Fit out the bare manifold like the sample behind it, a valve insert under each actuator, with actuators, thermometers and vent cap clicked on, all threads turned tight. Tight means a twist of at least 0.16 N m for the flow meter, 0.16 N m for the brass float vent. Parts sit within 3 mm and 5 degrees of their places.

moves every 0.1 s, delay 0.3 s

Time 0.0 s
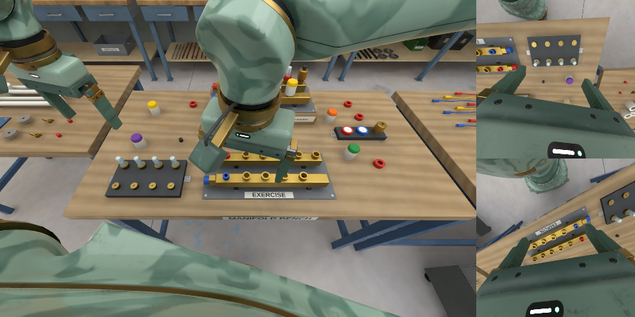C555 R501569297499600500404499526110e572501288 L420567326501600500403500526110e373500271 E516555

hold
R500503500 L500503500e504494499
R500510500e500508501 L500510500e511489498
R501518500e500516503 L500518500e515491497
R501524500e500521504 L501523500e515498499
R500525500e500522505 L501524500e512504500
R500522500e500520505 L500522500500500500500e509508500
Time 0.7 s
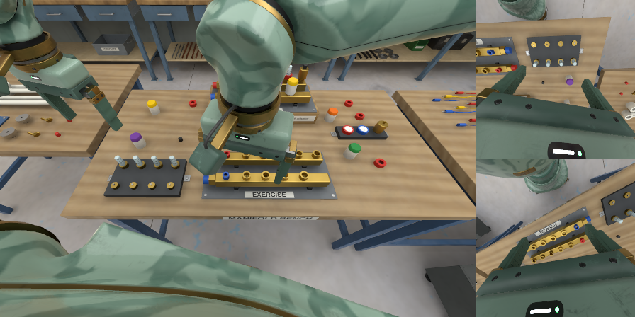C555 R501570296499600500404499526110e572501288 L420568326500600500404500526110e377493270 E516555

R500519499e500518504 L499519499e508509498
R500514499e501515503 L500513498e509508495
Re500508501 Le508503494
R500500499 L500500499
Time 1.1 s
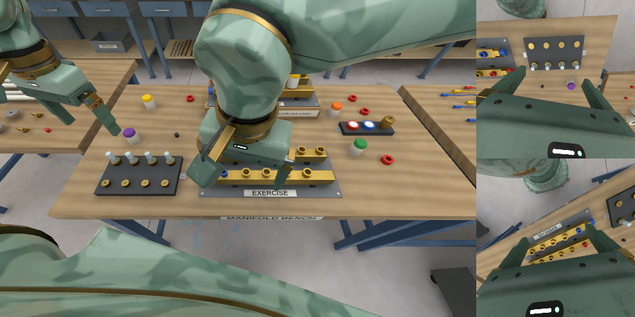C555 R500571294499600500404499526110e571500287 L419569323500600500404500526110e380487268 E516555

hold
hold
hold
B500500501
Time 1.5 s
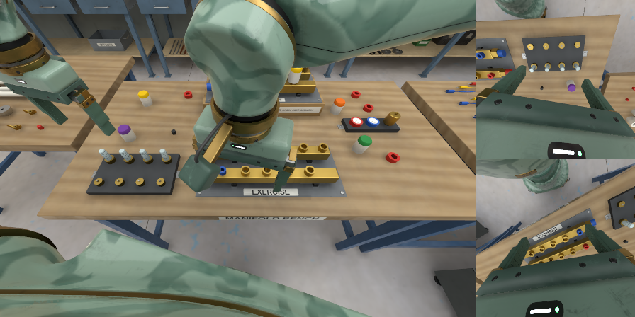C555 R500568292499600500404499526110e571499286 L418567322500600500404500527110e382484265 E516555

B502496507
B505488518
B508479532
B511472545
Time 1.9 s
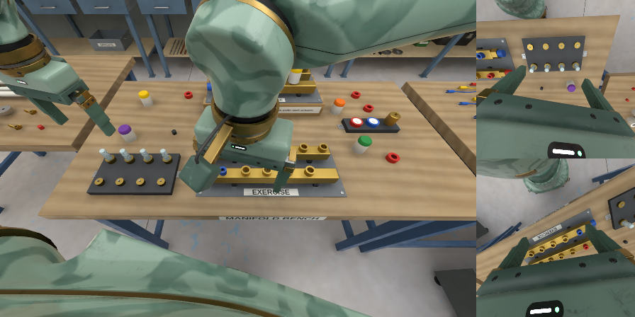C555 R500569292499600500404499526110e571499286 L419567322500600500404500527110e382484265 E516555

B515465556
B518460565
B519456571
B520454575
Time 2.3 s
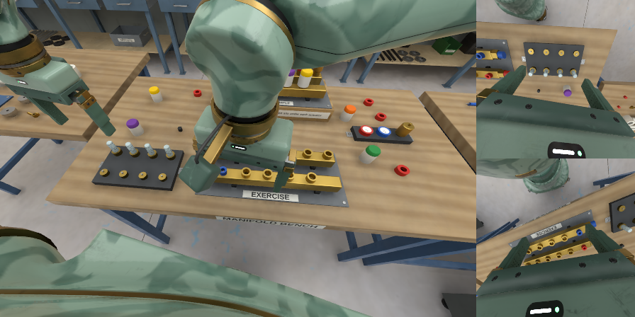C555 R500569292499600500404499526110e570499285 L419567322500600500404500527110e381484267 E516555

B521453576
B521454575
B520456571
B518460564
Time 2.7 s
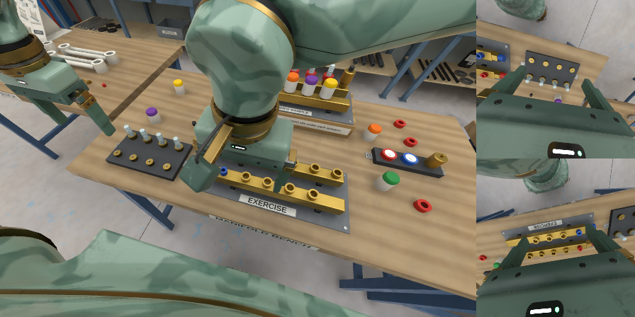C555 R500568292499600500404499526110e571499287 L419567322500600500404500527110e382484265 E516555

B515466555
B511473545
B508480533
B505488519
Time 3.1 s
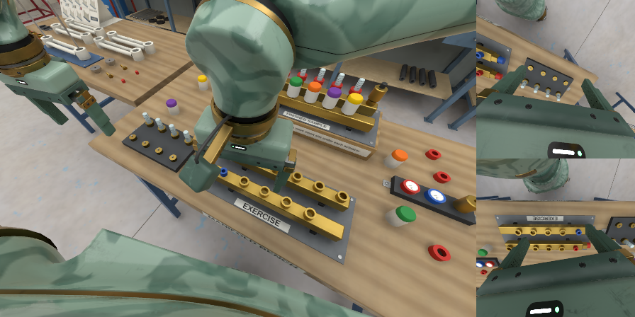C555 R500569292499600500404499526110e570499285 L418567322500600500404500526110e381484267 E516555

hold
hold
hold
hold
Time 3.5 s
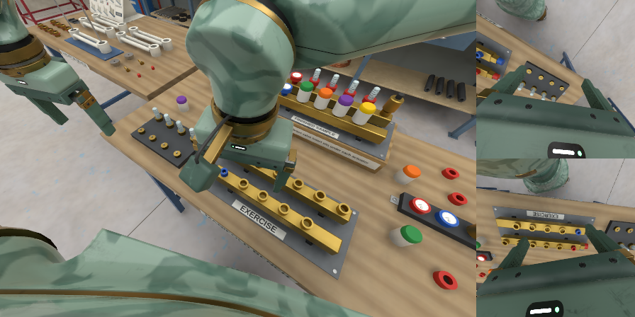C555 R500569292499600500404499526110e570499286 L418567322500600500404500526110e382484265 E516555

hold
hold
hold
E499500
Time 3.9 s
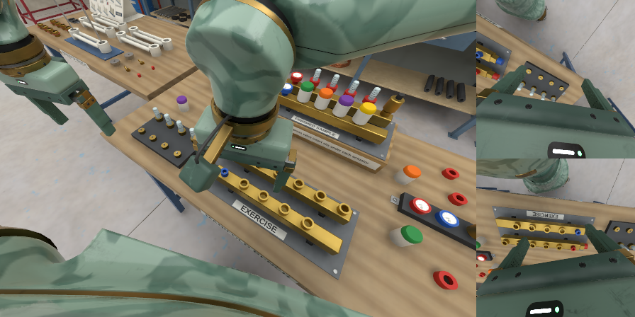C555 R500569292499600500404499526110e571499286 L418567322500600500404500527110e382484265 E516555

E486498
E458493
E426488
E404484
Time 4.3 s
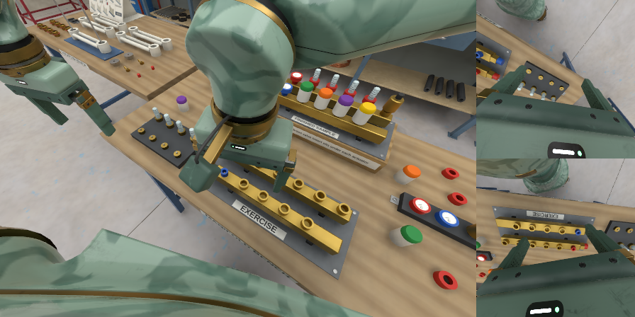C555 R499569292499600500403499525110e570499287 L418567321500600500403500525110e382484263 E515555

E403484
E424487
hold
hold
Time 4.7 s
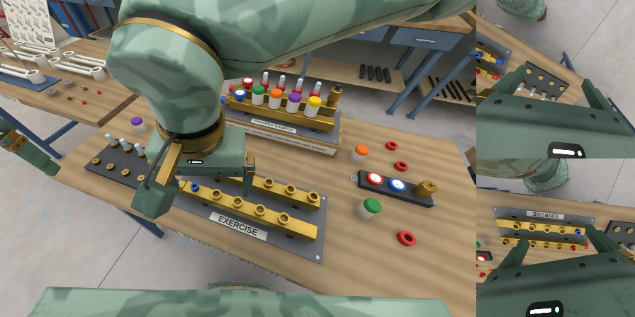C552 R483569289499600500400499496110e552500305 L396568293500600500400500497110e378485228 E498552

hold
hold
hold
hold
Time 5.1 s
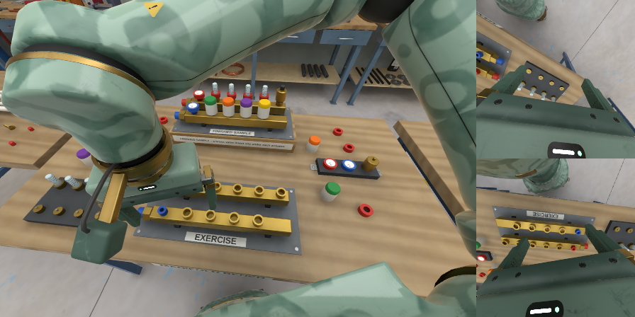C550 R472570284499600500403499476110e536500314 L386568270500600500403500476110e382486203 E486550

hold
R509496504500502500500 L505505507500501500500
R521493509500504500500 L510512516500503500460
R534495516500507500500 L514523525500506500460
R544500520500511500500 L517532530500508500460
R549504522500513500500 L518539531500509500468
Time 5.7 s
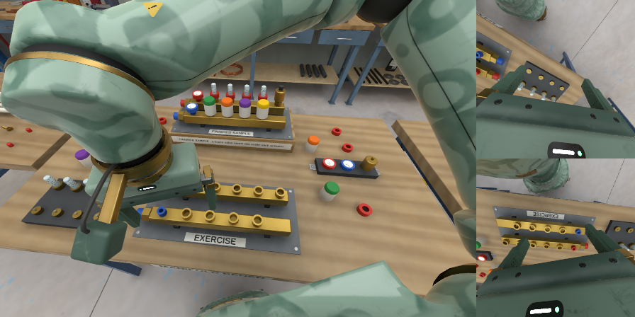C550 R474569285499600500403499477110e541500315 L388570272500600500403500477108e381486208 E486550

R551506523500513499500 L518541531501509501500
R551507523500512499500 L518542531501509501500
R551508523500512499460 L518543531501510500500
R551509523500513499460 L517542528501510499500e498530546
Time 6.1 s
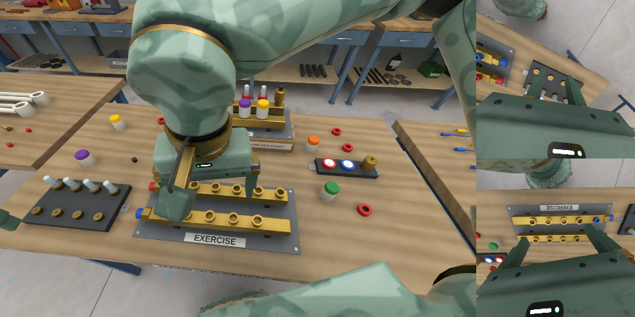C550 R492569293498600500400498493110e563501317 L394585284500600499401500488038e377491229 E486550

R550509522500513499460 L514538524501510500500e496533536
R550509522501513499472 L510530517501508500500e499526527
R550510522501513499500 L506521511501506500500
R551511523500513500500 L503511505501504500500
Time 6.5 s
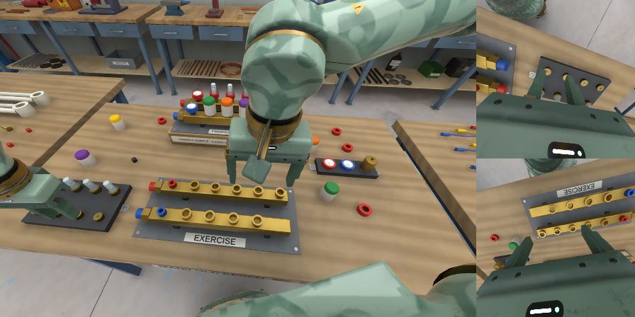C550 R514573303499600499401499512070e588506313 L402603297500600499400500502038e377502249 E486550

R551511523500513500500
R550511523500513499500 L500500500
R550511523501513499500
R549512523501513499500
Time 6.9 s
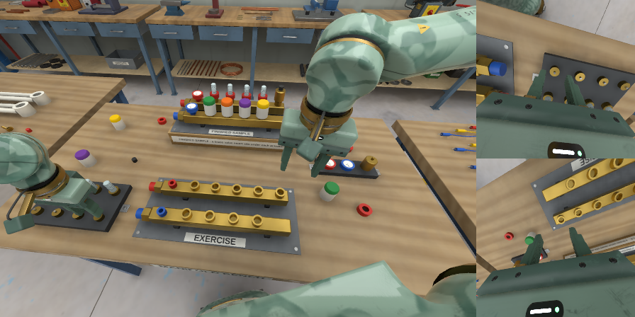C550 R535578313498600499405498530052e609514301 L404611301500600499401500510038e377506254 E486550

R549513524500513499500
R550513524500513499500
R550513524500512499500
R550514523501512499500
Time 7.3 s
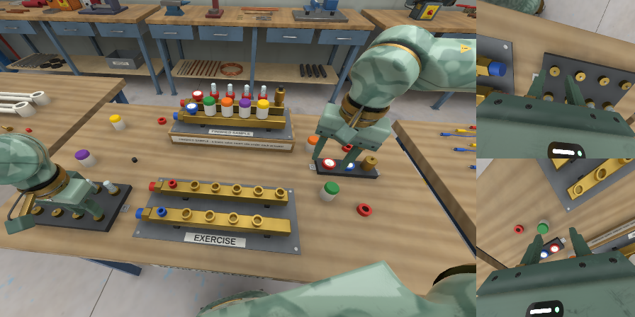C550 R556583323498600500412499548052e623524288 L404611301500600500401500510038e377506255 E486550

R550515523501513499500
R549516523500513499500
R548517524500513499500
R546518522500513499500
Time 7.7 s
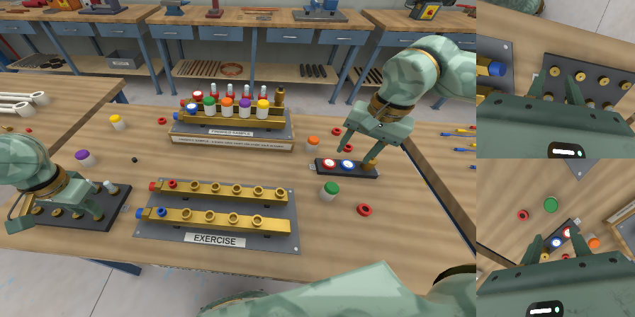C550 R575588331499600500421499561052e628531281 L404611301500600500401500510038e377506255 E486550

R541518519501513499500
R530516515501511499500
R519514510500508499500
R510508505500504499500
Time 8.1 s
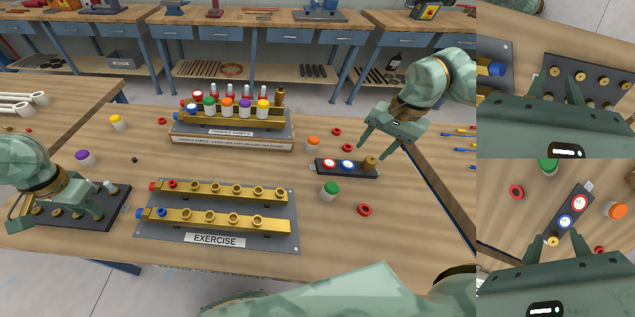C550 R597597341499600499436500577052e630535277 L404611301500600500401500510038e377506254 E486550

hold
hold
hold
hold
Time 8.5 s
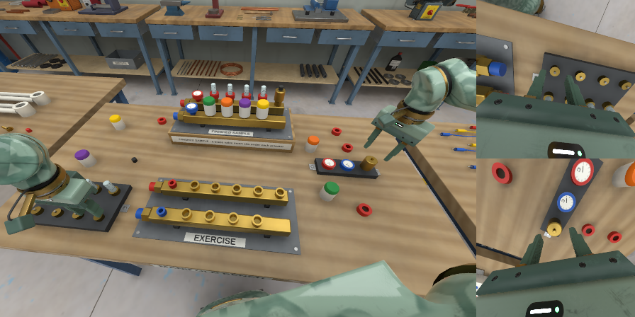C550 R605602345500600499443500582052e629535278 L404611301500600500401500510038e377506254 E486550

L501509500
L502519500
L501520500
L500515500
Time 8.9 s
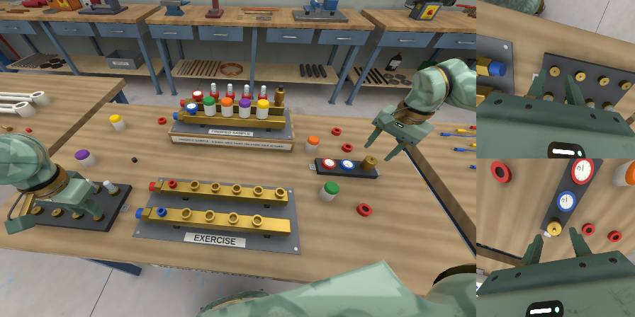C550 R605602345500600500443500582052e629535278 L404611301500600500401500510038e377507255 E486550

L500508500
hold
hold
L500499499501500500462
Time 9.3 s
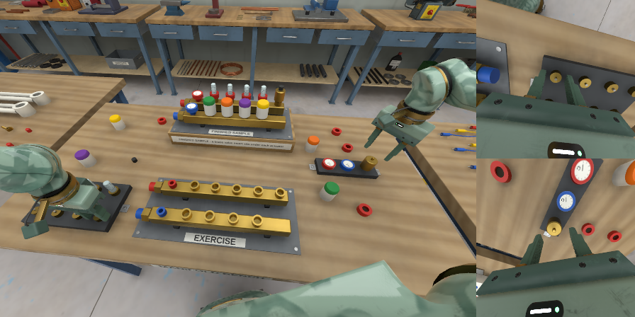C550 R605602345500600500443500582052e629535278 L404619301500600500400500510038e378511259 E486550

hold
hold
L500500500
hold
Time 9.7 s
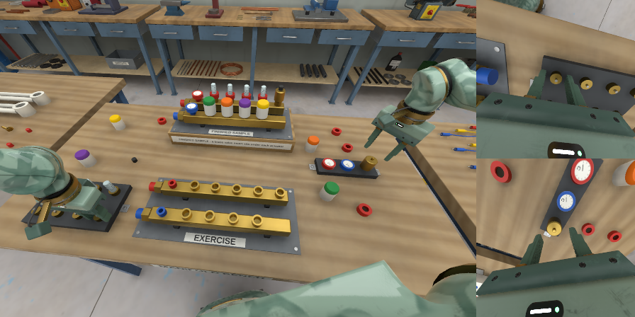C550 R605602345500600500443500582052e629535278 L405619301500600500401500510021e378511259 E486550

hold
L500491500
L500481500
L503470499e497486485
L508462498e495487481
L516457499e501483486
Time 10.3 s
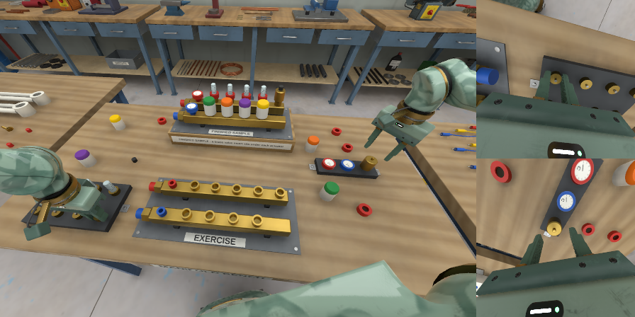C550 R605602345500600500443500582052e629535278 L405616301500600501401500510021e378508257 E486550

L524457499e505482491
L530463499499500500500e505488497
L530472499e504495502
L519484499e502499503
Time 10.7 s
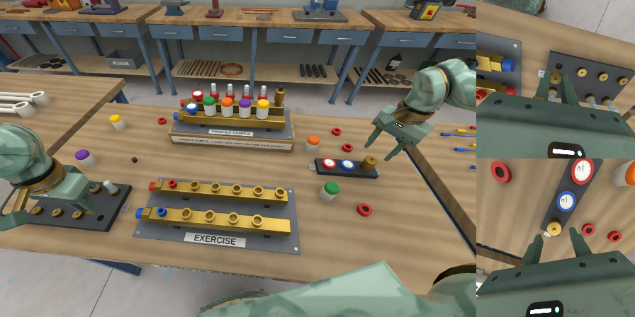C550 R605601345500600500443500582052e629535278 L409600301500600501400500510021e378501251 E486550

L507495499
hold
L500500500
hold
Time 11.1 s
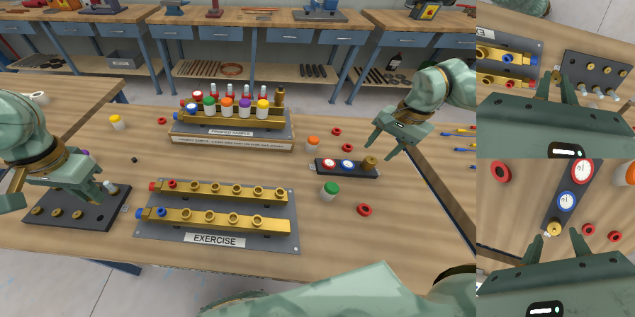C550 R605602345500600500443500582052e629535278 L419590301500600500400500510021e379500251 E486550

L498499499500499500500
L493497498500498500500
L486495495500496500500
L480492492500493500500
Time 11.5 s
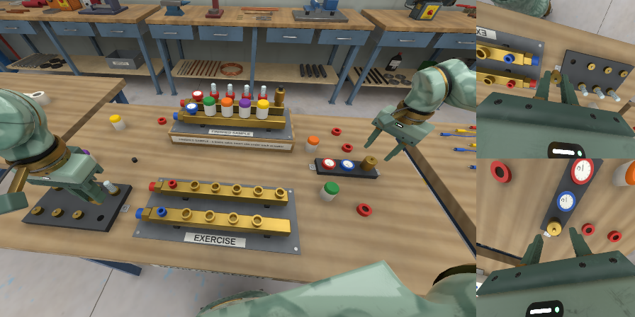C550 R605602345500600500443500582052e629535278 L419590301500600500400500509021e378500251 E486550

L474490489500491500500
L470489486500490501500
L469490482500489501500
L469490479500487501500
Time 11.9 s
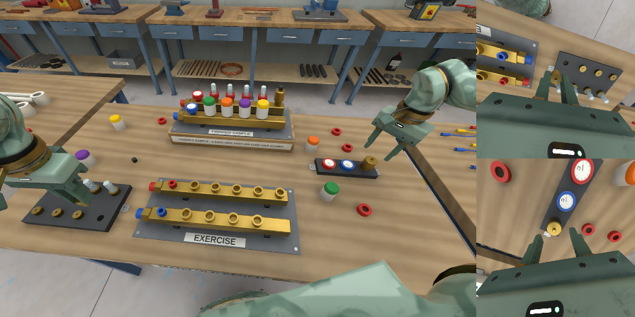C550 R605602345500600500443500582052e629535278 L411587298501600500400501500021e375500243 E486550

L470491477500486500500
L473493475499487500500
L477496473499488501500
R500500500 L481498473499488501500
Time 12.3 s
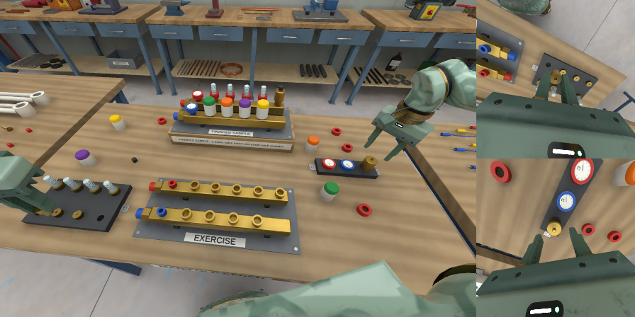C550 R605602345500600500443500582052e629535278 L397583290500600501402500482021e369503227 E486550

L486501475500489501500e494521468
L492504477499491501500e494523473
L498507479499493500500e495524477
L504511480499495500500e496526482
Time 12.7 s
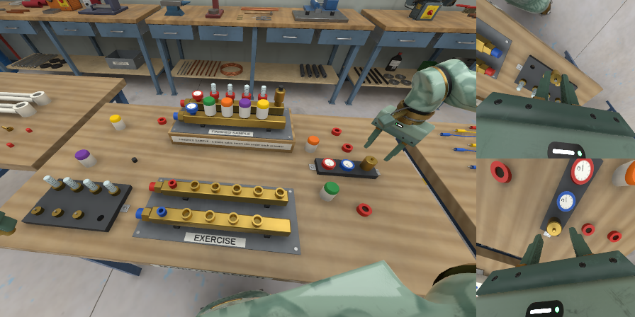C550 R605602345500600500443500582052e629535278 L389582279500600501406500465021e366511211 E486550

L515516483e494538491
L524516490500502501500e492552501
L525512499500505501500e493557513
L524508504500508500500e497548521
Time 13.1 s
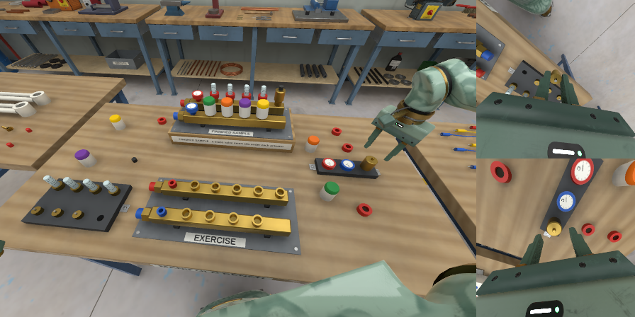C550 R605601345500600500443500582052e629535278 L391587270500600500409500458021e364524204 E486550

L525505507499510500500e498537526
L525502508500511500500e501528529
L524500510500511500500e502521531
L524499510500512499500e503515531
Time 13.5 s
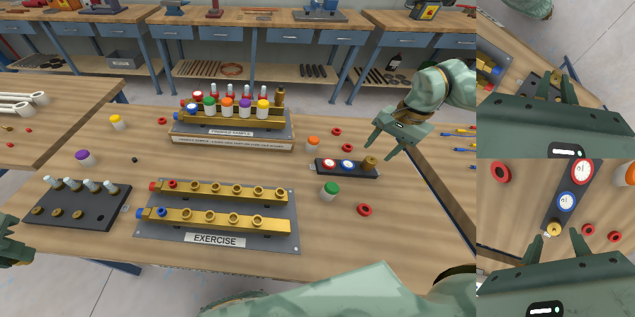C550 R605601345500600500443500582052e629535278 L402591271500600500405499468021e362544212 E486550

L523497512500513499500e504510532
L522495511500513500500e504506531
L520494510500513500500e505502530
L517494510501512500500e505501526
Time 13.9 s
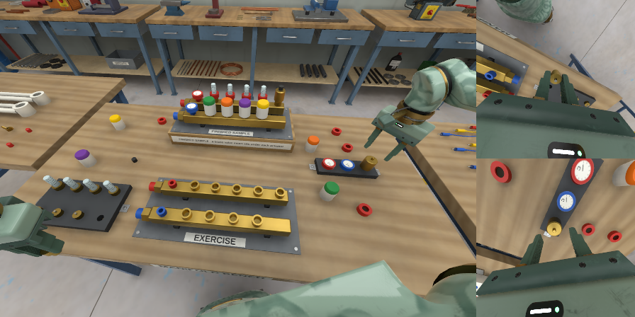C550 R605602345500600500443500582052e629535278 L411591275500600500401500483021e363550222 E486550

L514494509501511499500e506500521
L512494507500509499500e504498517
L509495504500506500500
L505497503500503500500
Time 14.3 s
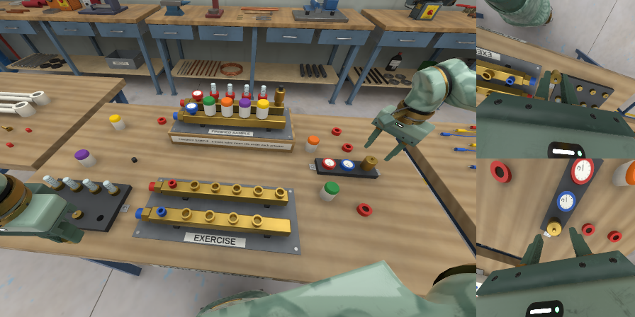C550 R605602345500600500443500582052e629535278 L420589280500600500400500504021e365552236 E486550

hold
hold
hold
hold
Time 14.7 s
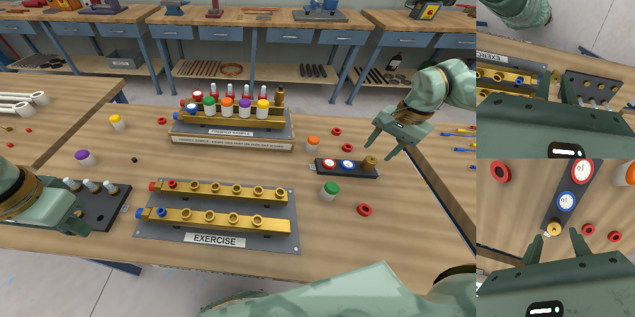C550 R605602345500600500443500582052e629535278 L422587282500600500400500510021e366551240 E486550

L507493502
L516487506
L529490512500501501500
L541497517
